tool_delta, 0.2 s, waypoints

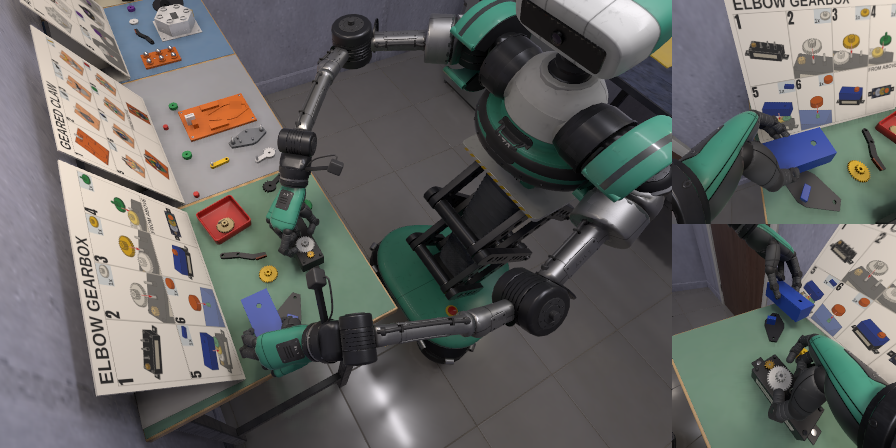R -37 749 415, 30 93 -19, -54 0 -84, 28, tips 17 17 108, 17 76 108, 6 44 66, -10 42 58, -22 40 53. L -92 713 213, -26 83 49, 88 0 47, 46, tips 15 -16 124, 24 -77 125, 7 -77 125, -10 -43 55, -22 -42 51. Base. Camera 795, 4 85 53, 100 -5 0

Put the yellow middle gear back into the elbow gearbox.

R497522483497500507502t499499500i500503500m500499507r500499505l500500504 L500500500500500500485t503465490i498517496m500517495r500500500l501500500 B500500500
